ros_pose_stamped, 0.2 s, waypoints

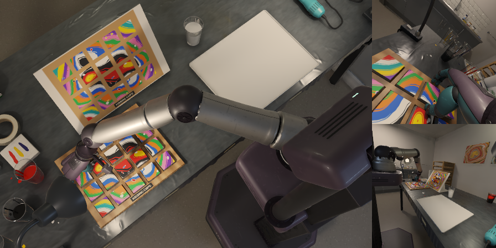R 389 620 32, 0 0 -100, -14 99 0, 57, tips 14 13 125, 24 85 126, 7 84 126, -10 43 56, -22 42 51. Base. Camera -64 463 1448, 29 -17 -94, -51 -86 0
pose: {position: {x: 0.3888, y: 0.6201, z: 0.0321}, orientation: {x: -0.070, y: 0.998, z: 0.000, w: 0.000}}
gripper: {position: 0.0568}
thumb: {thumb_x: 0.0139, thumb_y: 0.0128, thumb_z: 0.1246}
index: {index_x: 0.0239, index_y: 0.0849, index_z: 0.1256}
middle: {middle_x: 0.0073, middle_y: 0.0844, middle_z: 0.1257}
ring: {ring_x: -0.0103, ring_y: 0.0430, ring_z: 0.0560}
little: {little_x: -0.0222, little_y: 0.0416, little_z: 0.0506}
base: {forward: 0.0000, left: 0.0000, turn_left: 0.000}

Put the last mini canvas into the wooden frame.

pose: {position: {x: 0.3885, y: 0.6203, z: 0.0388}, orientation: {x: -0.066, y: 0.998, z: -0.001, w: -0.001}}
gripper: {position: 0.0586}
thumb: {thumb_x: 0.0151, thumb_y: 0.0114, thumb_z: 0.1245}
index: {index_x: 0.0239, index_y: 0.0851, index_z: 0.1256}
ring: {ring_x: -0.0107, ring_y: 0.0424, ring_z: 0.0556}
little: {little_x: -0.0217, little_y: 0.0416, little_z: 0.0509}
base: {forward: -0.0004, left: 0.0001, turn_left: 0.001}
